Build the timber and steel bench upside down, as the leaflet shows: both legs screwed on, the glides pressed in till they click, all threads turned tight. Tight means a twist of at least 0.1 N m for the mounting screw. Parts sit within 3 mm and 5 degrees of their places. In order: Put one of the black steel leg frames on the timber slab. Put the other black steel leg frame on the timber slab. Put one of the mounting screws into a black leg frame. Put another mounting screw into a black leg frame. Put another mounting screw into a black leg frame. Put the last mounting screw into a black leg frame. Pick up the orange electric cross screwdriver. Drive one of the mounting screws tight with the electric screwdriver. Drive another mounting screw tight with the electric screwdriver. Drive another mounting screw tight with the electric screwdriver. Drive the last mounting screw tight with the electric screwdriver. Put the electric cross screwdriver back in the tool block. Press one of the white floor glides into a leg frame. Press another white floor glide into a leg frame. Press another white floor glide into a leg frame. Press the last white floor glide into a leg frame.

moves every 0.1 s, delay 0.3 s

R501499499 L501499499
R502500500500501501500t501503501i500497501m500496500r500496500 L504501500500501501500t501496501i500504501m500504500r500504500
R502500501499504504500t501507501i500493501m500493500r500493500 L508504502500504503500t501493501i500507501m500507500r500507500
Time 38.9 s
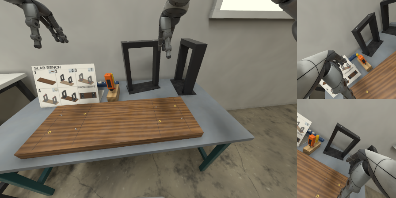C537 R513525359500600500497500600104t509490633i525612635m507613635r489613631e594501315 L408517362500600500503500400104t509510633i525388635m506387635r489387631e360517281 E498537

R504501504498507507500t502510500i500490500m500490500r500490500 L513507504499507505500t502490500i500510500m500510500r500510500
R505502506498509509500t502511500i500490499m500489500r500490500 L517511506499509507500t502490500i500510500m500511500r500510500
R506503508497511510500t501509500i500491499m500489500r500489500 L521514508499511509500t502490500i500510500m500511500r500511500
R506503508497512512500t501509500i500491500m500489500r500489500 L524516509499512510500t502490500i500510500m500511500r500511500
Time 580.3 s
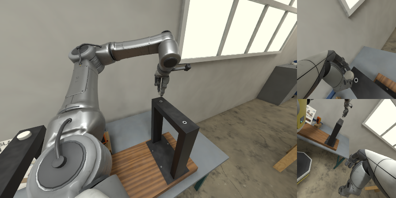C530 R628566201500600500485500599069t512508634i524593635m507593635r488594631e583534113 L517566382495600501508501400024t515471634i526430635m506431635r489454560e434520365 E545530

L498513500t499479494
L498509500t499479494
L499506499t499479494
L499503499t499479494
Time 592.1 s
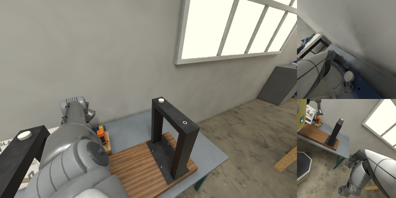C530 R628566202500600500485500599069t512508634i524593635m507593635r488594631e584534113 L350680414499600499599501510045t513481634i526420635m507420636r489456571e406574357 E545530

Lt501496500i500505500m500506500
Lt501495500i500505500m500506500
Lt501495500i500505500m500506500
Lt501494500i500505500m500506500
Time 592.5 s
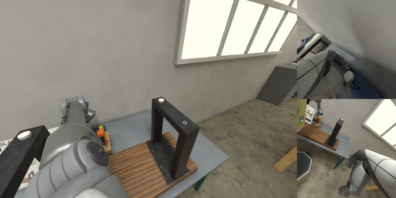C530 R628566202500600500485500599069t512508634i524593635m507593635r488594631e584534113 L350680414499600499599501510035t514478634i526426635m507428636r489456571e406574357 E545530

Lt501494500i500505500m500501499
Lt501494499i499502499m500503498
Lt501486497i499505498m499507497r500500498
Lt502478494i498509497m499512496r500500497
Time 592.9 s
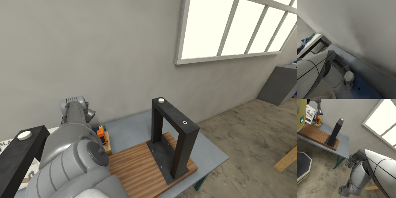C530 R628566202500600500485500599069t512508634i524593635m507593635r488594631e584534113 L350680414499600499599501510027t514476635i526431636m507432636r489456571e406574357 E545530

Lt502476493i498511497m499512495r500500497
L500499499t502475493i498512497m500513495r500500497
L500497499t502476493r500500497
L500494500t502476493i498512496r500500497
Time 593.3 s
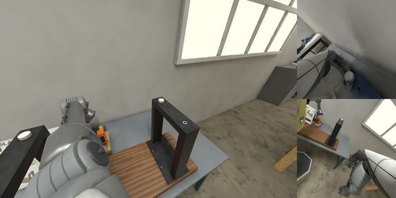C530 R628566202500600500485500599069t512508634i524593635m507593635r488594631e584534113 L350680414499600499599501510025t515474634i526432635m506433636r489456569e406574357 E545530

L500490500t502476493r500500497
L500486499t502476493r500499497
L500483499t502476493r500499497
L500482499t502476493r500499497
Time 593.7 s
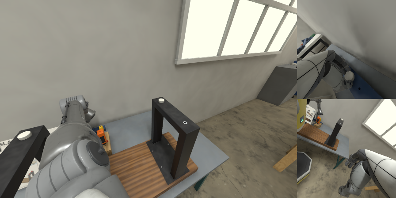C530 R628566201500600500485500599069t512508634i524593635m507593635r488594631e584534112 L351679414499600499599502510024t515473634i526432636m507433636r489456565e406571357 E545530

L500484499t502476493r500499498
L500488499t502476493
Lt502476493r500499499
Lt502476493
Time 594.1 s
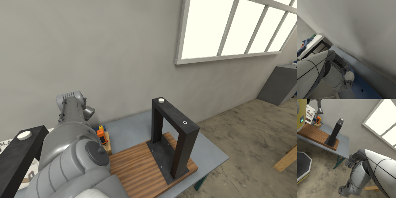C530 R628566202500600500485500599069t512508634i524593635m507593635r488594631e584534113 L351673414498600499599502510024t515473634i526433635m507433636r489455561e405565357 E545530

Lt502476493
Lt501476493
L504496500t501476493
L511491502t501476493
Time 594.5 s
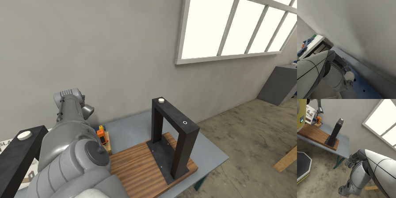C530 R628566201500600500485500599069t512508634i524593635m507593635r488594631e584534113 L350671414498600499599502510024t515473634i526433635m507433636r489454560e404563357 E545530

L520484504t501476493
L530479505t501476493
L537474506t501476493
L542470506500501500500t501476493
L544468505500502499500t501476493
